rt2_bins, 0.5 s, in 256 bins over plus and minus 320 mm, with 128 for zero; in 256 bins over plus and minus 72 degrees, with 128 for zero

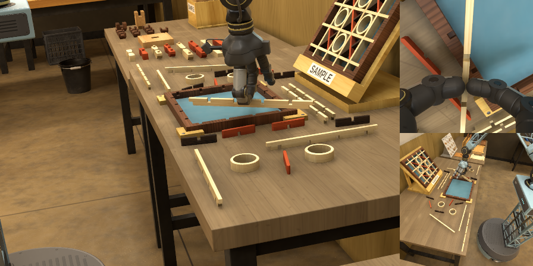R 648 -382 74, 9 12 -99, 61 78 15, 1, tips 0 -14 158, 30 110 169, 0 10 160, -30 110 169. Camera 141 -1736 508, 25 91 -34, 95 -30 -9

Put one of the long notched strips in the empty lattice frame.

0 134 160 128 127 129 83 255 128 128 128 128 128 128 128 128 128 128 128 128
